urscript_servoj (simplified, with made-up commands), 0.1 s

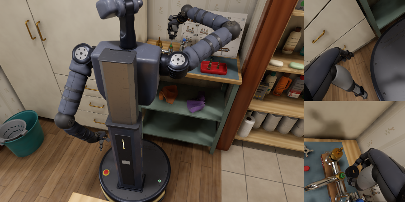R joints 117 50 -108 102 100 -53 11, 564 -165 1032, 1 -1 -100, 76 65 1, 17, tips 14 26 124, 15 70 125, 7 45 62, -10 43 56, -22 42 50. L joints -46 13 -13 74 51 14 -36, 68 242 409, 0 0 -100, -100 0 0, 96, tips 15 12 123, 21 -106 124, 4 -106 125, -13 -107 122, -28 -104 102. Torso joints 626. Base. Camera -770 -228 1673, 72 10 -68, 16 -99 1
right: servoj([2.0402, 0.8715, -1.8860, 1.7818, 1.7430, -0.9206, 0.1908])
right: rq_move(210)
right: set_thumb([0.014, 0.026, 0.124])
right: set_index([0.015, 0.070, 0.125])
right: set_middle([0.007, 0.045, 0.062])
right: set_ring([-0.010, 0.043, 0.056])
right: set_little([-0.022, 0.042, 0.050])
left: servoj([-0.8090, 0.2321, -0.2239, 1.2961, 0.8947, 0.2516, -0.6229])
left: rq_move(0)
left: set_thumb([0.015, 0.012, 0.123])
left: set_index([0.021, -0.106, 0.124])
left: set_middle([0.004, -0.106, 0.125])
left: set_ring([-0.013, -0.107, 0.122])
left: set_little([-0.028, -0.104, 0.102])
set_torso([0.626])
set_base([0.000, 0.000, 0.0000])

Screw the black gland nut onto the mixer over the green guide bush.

right: servoj([2.0349, 0.8757, -1.8857, 1.7831, 1.7429, -0.9154, 0.1890])
right: rq_move(250)
right: set_thumb([0.015, 0.044, 0.119])
right: set_index([0.017, 0.052, 0.120])
right: set_middle([0.007, 0.045, 0.063])
left: servoj([-0.8094, 0.2314, -0.2234, 1.2967, 0.8945, 0.2515, -0.6237])
set_base([0.000, 0.000, 0.0002])
